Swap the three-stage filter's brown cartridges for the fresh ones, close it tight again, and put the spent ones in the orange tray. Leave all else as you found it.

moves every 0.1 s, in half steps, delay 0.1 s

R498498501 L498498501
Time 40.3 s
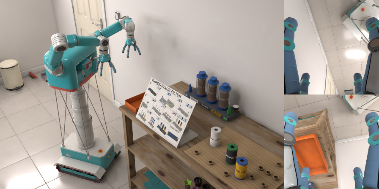C531 R423746741499600500538501593126t500427623i572500623m500572623r428500623e362676705 L465750822499600500462500408126t500573623i573500623m500427623r427500623e454709892

R498494501 L498494501
R498484501e501494493 L498484501e505500498
R498470501e504482489 L498470501e507494497
R498460501e504472489 L498460501e507482497
R498450501e502468490 L496450502e505474496
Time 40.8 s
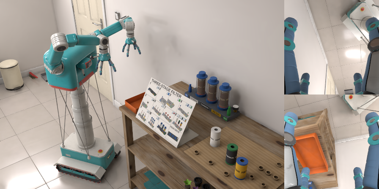C531 R423741741499600500538500593126t500427623i572500623m500572623r428500623e363673704 L465746822499600500462499408126t500573623i573500623m500427623r427500623e455707892

R496446502e501466493 L496444500e504470494
R498452501e501466493 L498452501e503470497
R497454499e502466495 L500454500e503468497
R498454501e502466495 L500456500e503468497
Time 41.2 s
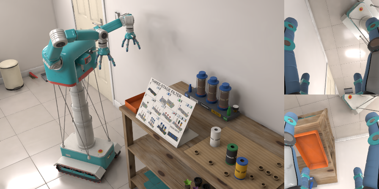C531 R423731741499600500538501593126t500427623i572500623m500572623r428500623e363665702 L465735822499600500462500408126t500573623i573500623m500427623r427500623e456700891

R498456501e502466495 L498456501e501468497
R498460501e502466495 L496460502e502468499
R498460501e503466497 L498462501e502470499
R498460501e502468495 L498460501e503470497
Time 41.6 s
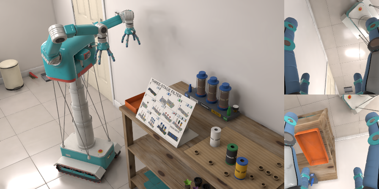C531 R423722741499600500538500593126t500427623i572500623m500572623r428500623e363657701 L465726822499600500462500408126t500573623i573500623m500427623r427500623e456693891

R500460500e504470494 L498460501e501470497
R498460501e504470494 L498460501e501468497
R498460501e504470494 L498460501e503470497
R498458501e503470492 L498458501e503470497
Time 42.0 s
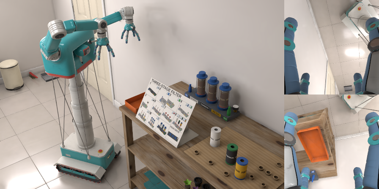C531 R423713741499600500538500593126t500427623i572500623m500572623r428500623e364651700 L465718822500600500462500408126t500573623i573500623m500427623r427500623e456686890

R498462501e505472491 L498462501e503472497
R498472501e508476490 L498470501e504478498
R498484501e508490490 L498484501e504490498
Re504500494 Le504500498
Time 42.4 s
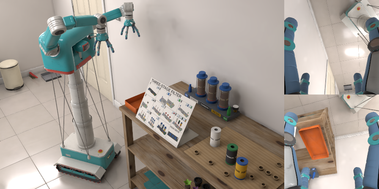C531 R423706741499600500538500593126t500427623i572500623m500572623r428500623e366646698 L465711822500600500462500408126t500573623i573500623m500427623r427500623e457682890

hold
hold
hold
hold
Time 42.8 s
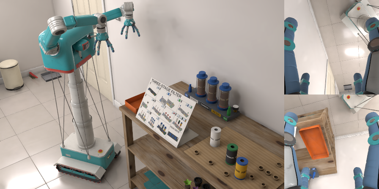C531 R424706741499600500538500593126t500427623i572500623m500572623r428500623e366646698 L465711822500600500462500408126t500573623i573500623m500427623r427500623e457682890

E506510
E520535
E539569
E556599
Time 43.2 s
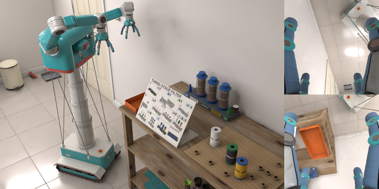C531 R424706741499600500538500593126t500427623i572500623m500572623r428500623e366646698 L465711822500600500462500408126t500573623i573500623m500427623r427500623e457682890

E565614
E563611
E551588
E531554
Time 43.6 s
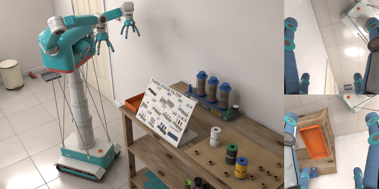C531 R424706741499600500538500593126t500427623i572500623m500572623r428500623e366646698 L465711822500600500462500408126t500573623i573500623m500427623r427500623e457682890

hold
hold
hold
hold
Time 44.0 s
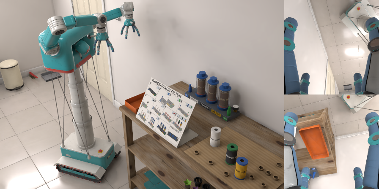C531 R424706741499600500538500593126t500427623i572500623m500572623r428500623e366646698 L465711822500600500462500408126t500573623i573500623m500427623r427500623e457682890

hold
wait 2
B500500496
B500500489
B501500481
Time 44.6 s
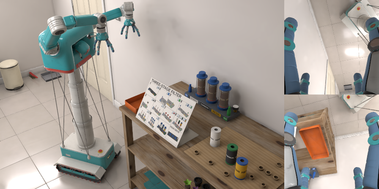C531 R423706740499600500538501592126t500427623i572500623m500572623r428500623e365646698 L466711821499600500461500408126t500573623i573500623m500427623r427500623e458682889

B501499473
R496498500 L496498498 B500498467
R496498498 B501497461
B501496456
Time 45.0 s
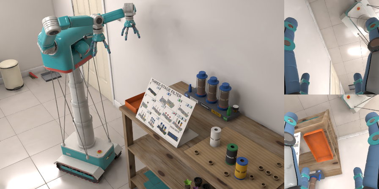C531 R416706734499600500547500588126t500427623i572500623m500572623r428500623e354646697 L466711811500600500452500412126t500573623i573500623m500427623r427500623e466682878

L502498498 B501495451
B502493445
L498496500 B502491441
B501489440
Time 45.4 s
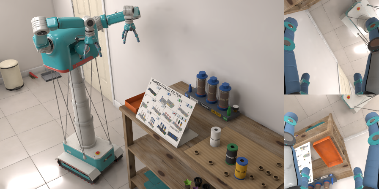C531 R403706724499600500562500579126t500427623i572500623m500572623r428500623e336646699 L466711791500600500438500422126t500573623i573500623m500427623r427500623e477682858

B500487436
L498498501 B500485432
B500482431
R497498499 B500479429
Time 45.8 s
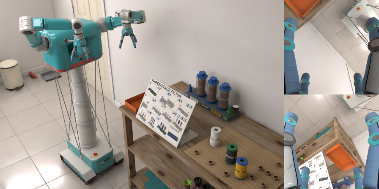C531 R386706715499600500577500563126t500427623i572500623m500572623r428500623e314646705 L461711766499600500422500437126t500573623i573500623m500427623r427500623e487682829

B499477427
B499474427
B499471424
L497498500 B501468426
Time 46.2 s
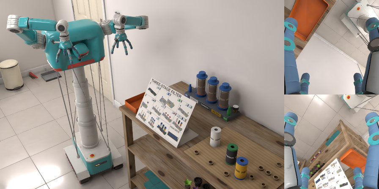C531 R364706710499600500590500543126t500427623i572500623m500572623r428500623e293646717 L450711742499600500409500458126t500573623i573500623m500427623r427500623e490682796

R499498499 B502465423
B504462426
B505459432
B507456435
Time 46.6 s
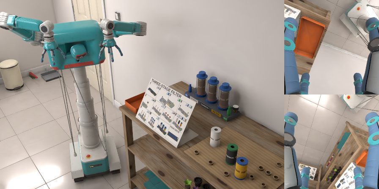C531 R340706711499600500598500518126t500427623i572500623m500572623r428500623e273646737 L431711719499600500401500483126t500573623i573500623m500427623r427500623e484682761

B508454444
B508452450
B508450454
B507448461
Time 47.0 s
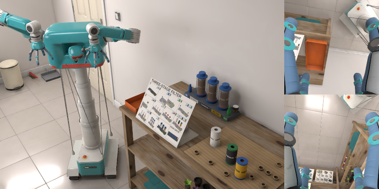C531 R321706714500600500600500496126t500427623i572500623m500572623r428500623e261646754 L412711702500600500400500505126t500573623i573500623m500427623r427500623e472682732

B506445466
B506444471
B505442478
R502498500 B504440483
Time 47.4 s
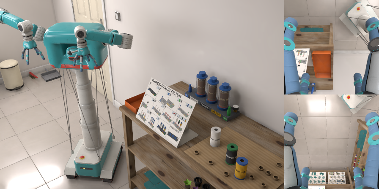C531 R308706718500600501598500481126t500427623i572500623m500572623r428500623e255646767 L396711692500600500402500520126t500573623i573500623m500427623r427500623e461682712

L502496502 B504439489
B503437496
L502498502 B502436504
B501436506
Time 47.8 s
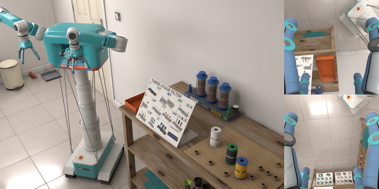C531 R303706719500600501597500475126t500427623i572500623m500572623r428500623e253646771 L389711688500600501403500526126t500573623i573500623m500427623r427500623e455682705

hold
L500496504 B503436508
B509436508
B516436522
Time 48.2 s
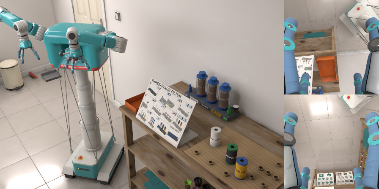C531 R302706719500600500596500473126t500427623i572500623m500572623r428500623e252646771 L387711687500600500404500528126t500573623i573500623m500427623r427500623e453682701

L500500494 B522437532
R502498496 B528438540
R502498500 L502498502 B534439547
B539441552
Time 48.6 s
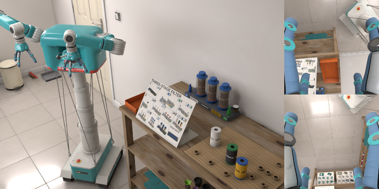C531 R301706705500600501597500476126t500427623i572500623m500572623r428500623e250646755 L387711675500600500403500525126t500573623i573500623m500427623r427500623e453682692

R502498500 L502498500 B544443556
B550446559
B555448562
B559450564
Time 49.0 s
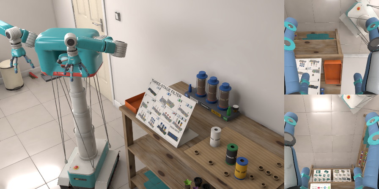C531 R304706680500600501599500485126t500427623i572500623m500572623r428500623e249646726 L393711658500600500401500516126t500573623i573500623m500427623r427500623e456682681

B563453566
L502498500 B565456567
R502498499 B568459568
B570462569
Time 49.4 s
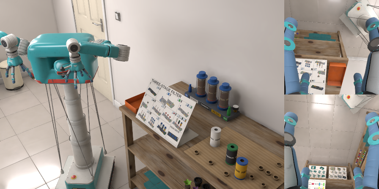C531 R311706647500600501600500496126t500427623i572500623m500572623r428500623e250646687 L401711636500600500400500505126t500573623i573500623m500427623r427500623e462682666

B573465571
B573468571
B573471570
B573474569
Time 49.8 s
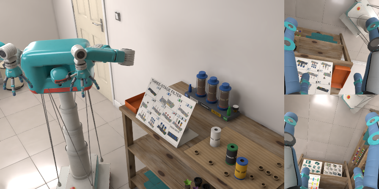C531 R322706613500600501600500509126t500427623i572500623m500572623r428500623e258646645 L414711613500600500400500492126t500573623i573500623m500427623r427500623e470682650

R501496503 B573477569
L502498501 B572480568
R503498499 B569482566
B566485565
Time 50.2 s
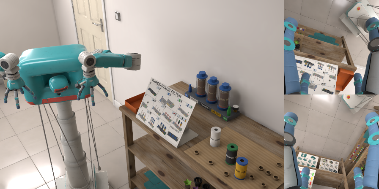C531 R337706581499600501598501521126t500427623i572500623m500572623r428500623e269646605 L428711592499600500402500480126t500573623i573500623m500427623r427500623e480682636

B563488562
B560490559
B555492556
B551494555
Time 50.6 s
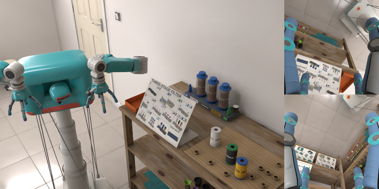C531 R352706556499600501595500530126t500427623i572500623m500572623r428500623e282646574 L441711576499600500404500471126t500573623i573500623m500427623r427500623e488682625

B545496552
B539497547
B532499538
B525500531
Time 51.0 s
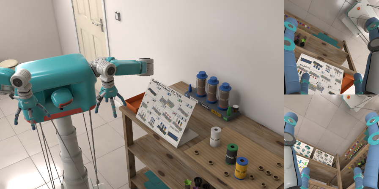C531 R365706540499600501593500538126t500427623i572500623m500572623r428500623e294646552 L453711567499600500407500463126t500573623i573500623m500427623r427500623e495682621

B518501523
B510502514
R496496507 L496496504
hold
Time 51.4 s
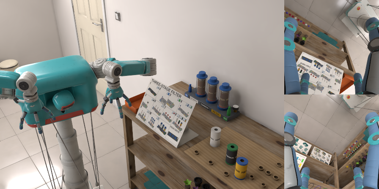C531 R371706536499600500591501542126t500427623i572500623m500572623r428500623e299646544 L457711567499600500409499459126t500573623i573500623m500427623r427500623e497682621

L497496503
hold
hold
hold
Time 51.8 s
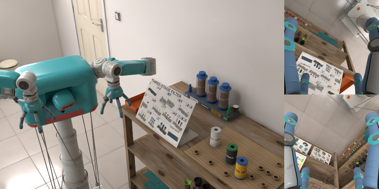C531 R371706536499600500591500542126t500427623i572500623m500572623r428500623e299646544 L457711566499600500409500459126t500573623i573500623m500427623r427500623e497682621

hold
B500500500
B503500503
B509500508
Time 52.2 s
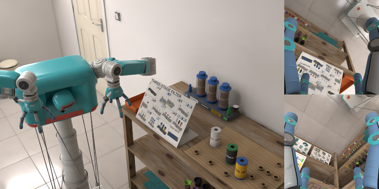C531 R371706536499600500591500542126t500427623i572500623m500572623r428500623e300646543 L457711567500600500409500459126t500573623i573500623m500427623r427500623e498682621

B517500515
B524501521
B531502525
B539502529
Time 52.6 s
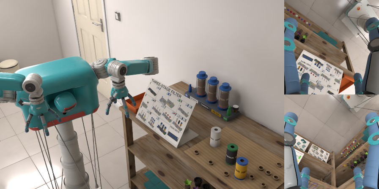C531 R383706528499600500587500549126t500427623i572500623m500572623r428500623e311646529 L466711565500600500413500452126t500573623i573500623m500427623r427500623e503682622

B545503533
R503500497 L503500497 B550504539
R503498500 B556505542
B561507542
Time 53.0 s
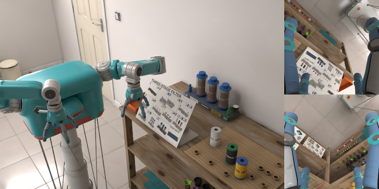C531 R410706512499600500579500562126t500427623i572500623m500572623r428500623e339646503 L486711561500600500421500439126t500573623i573500623m500427623r427500623e514682623

B564508544
L503498501 B566509545
R501498502 B569510544
B570511544
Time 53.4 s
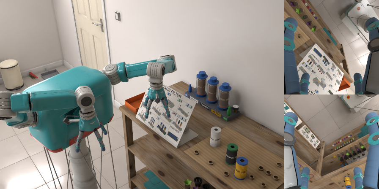C531 R447706496499600500565500576126t500427623i572500623m500572623r428500623e379646474 L513711560500600500434500425126t500573623i573500623m500427623r427500623e528682626

B571512544
B571514544
B570515543
B568516539
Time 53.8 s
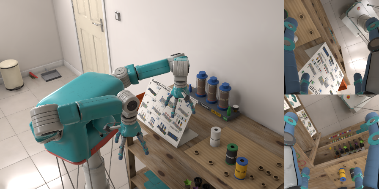C531 R489706488499600500549500587126t500427623i572500623m500572623r428500623e426646453 L540711563500600500450500413126t500573623i573500623m500427623r427500623e541682631

B566517535
B563518532
B560519529
B555519524
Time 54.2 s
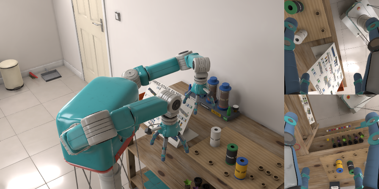C531 R524706487499600500534500594126t500427623i572500623m500572623r428500623e468646442 L563711570500600500465500406126t500573623i573500623m500427623r427500623e552682637

B549520518
B542521512
B535522505
B527522498
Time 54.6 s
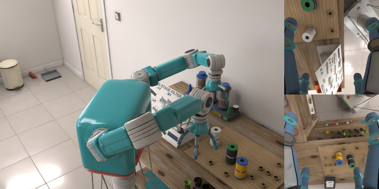C531 R549706489499600500524500597126t500427623i572500623m500572623r428500623e497646438 L578711576499600500476500403126t500573623i573500623m500427623r427500623e560682641

B519523492
L494496499 B511524485
hold
R492496499
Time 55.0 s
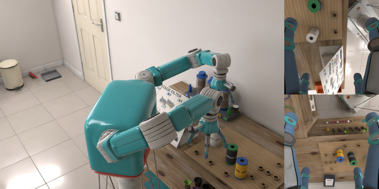C531 R553706488499600500524501597126t500427623i572500623m500572623r428500623e501646437 L583711574499600500475499403126t500573623i573500623m500427623r427500623e565682640

hold
hold
R502498502
hold
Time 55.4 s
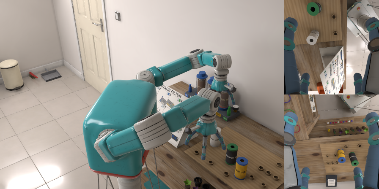C531 R552706487499600500525500597126t500427623i572500623m500572623r428500623e500646437 L583711573500600500474499403126t500573623i573500623m500427623r427500623e566682639

hold
hold
hold
L500500498t500499500i499500500m500501500r501500500 B500500500
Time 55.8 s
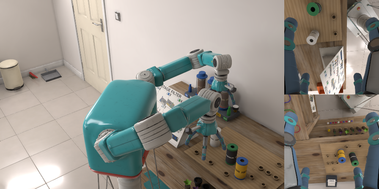C531 R552706487499600500525500597126t500427623i572500623m500572623r428500623e501646437 L582711573500600500474500403126t500573623i573500623m500427623r427500623e566682639

L513512489t500491500i491500500m500509500r509500500e503498490
L528526479t500488500i488500500m500512500r512500500e504492484
L543546468500500498500t500489500i489500500m500511500r511500500e507490473
L552564461t500492500i489500500m500511500r511500500e514508463
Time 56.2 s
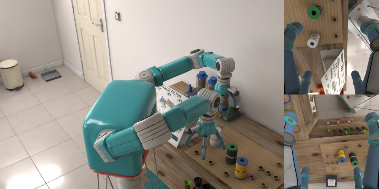C531 R552706487499600500525500597126t500427623i572500623m500572623r428500623e500646437 L588717569500600500474500403109t500561623i561500623m500439624r439500623e567681635

L552574461t500494500i489500500m500511500r511500500
L550578463t500495500i489500500m500511500r511500500
L546580466t500495500i489500500m500511500r511500500
L543582468t500494500i490500500m500510500r510500500
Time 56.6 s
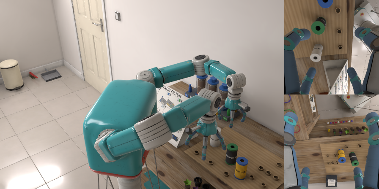C531 R552706487499600500525500597126t500427623i572500623m500572623r428500623e500646437 L600735560500600500474500403089t500554624i549500624m500451624r451500623e571689626

L541584468t500492500i496500500m500504500r504500500
L539584470500500498500t500491500i496500500m500504500r504500500
L537586471t500502500
L535588473t500494499i483500497m500517497r517500497
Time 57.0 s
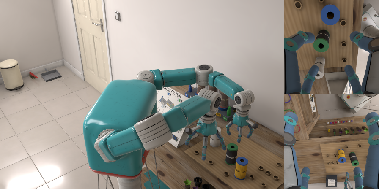C531 R552706487499600500525500597126t500427623i572500623m500572623r428500623e500646437 L609754553500600500475500403075t500546624i543500624m500457624r457500624e573699616

L533590475t500497500i499500500m500501500r501500500
L528586479
L522570484t500498500
L513552491
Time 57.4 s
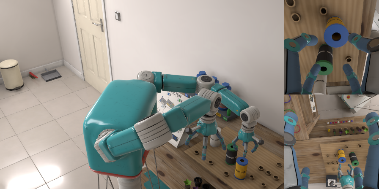C531 R552706487499600500525500597126t500427623i572500623m500572623r428500623e500646437 L616773548500600500475500403070t500543623i540500623m500460623r460500623e572709605

L504526496
hold
hold
L498496500
L496498498
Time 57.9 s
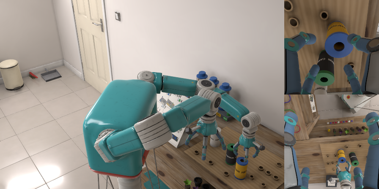C531 R552706487499600500525500597126t500427623i572500623m500572623r428500623e500646437 L617777548500600500475500403070t500542623i541500624m500459624r459500623e571711603

L486512495
L477528492
L480538494502500500500
L492538497t500496500i496500500m500504500r504500500
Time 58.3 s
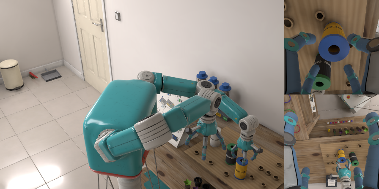C531 R552706487499600500525500597126t500427623i572500623m500572623r428500623e500646437 L614782546500600500475500403070t500542623i541500624m500459624r459500623e571714603

L498530500t500491500i492500500m500508500r508500500
L500518500t500490498i485500497m500515497r515500497
L498508500t500498500i497500500m500503500r503500500
L498500502t500496499i495500499m500505499r506500499
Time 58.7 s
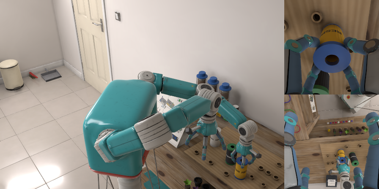C531 R552706487499600500525500597126t500427623i572500623m500572623r428500623e500646437 L614787546500600500475500403054t500534623i533500623m500466623r466500623e570717601

Lt500482494i476500491m500524491r525500491
Lt500469486i459500477m500541477r541500477
Lt500466482i455500471m500544471r545500471
Lt500468484i458500474m500542474r543500474
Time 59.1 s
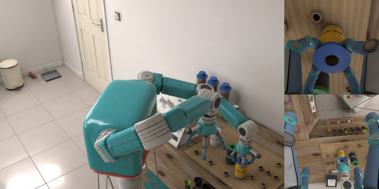C531 R552706487499600500525500597126t500427623i572500623m500572623r428500623e500646437 L613788546500600500475500403050t500532622i532500622m500469622r468500622e570717602

Lt500471486i460500477m500540477r540500477
Lt500472487i462500479m500538479r539500479
L498494502t500473488i463500480m500537480r537500480
Li464500481m500536481
